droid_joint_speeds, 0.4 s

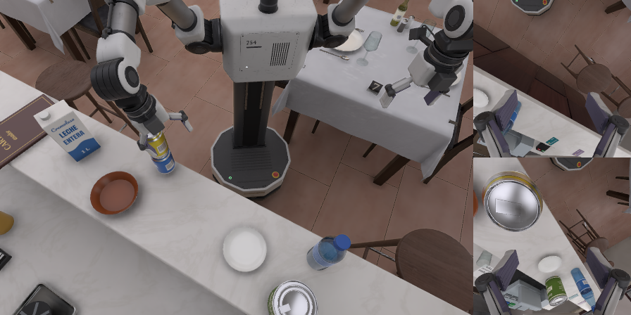R joints 156 16 78 3 -77 -35, 568 -314 220, 4 30 -95, -47 85 25, 96. L joints 156 0 63 0 -93 0, 564 248 313, 0 0 -100, 0 100 0, 96. Torso joints 761. Camera 964 -186 818, -49 5 -87, 8 100 1

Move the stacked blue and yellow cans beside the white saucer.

[0.01, 0.35, -0.11, 0.10, -0.18, -0.73, 0.00, 0.00, 0.00, 0.00, 0.00, 0.00, 0.00, 0.00, 0.000]
